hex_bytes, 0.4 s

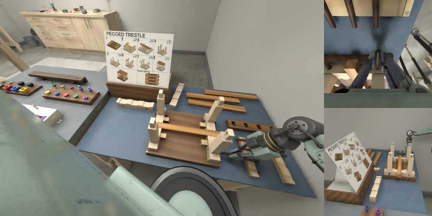R 334 505 167, -30 95 6, -18 0 -98, 11. Base. Head 31 49. Camera 574, 0 75 66, 100 0 0

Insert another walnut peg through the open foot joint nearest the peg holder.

78A7FE822800800800FFF800800800800800
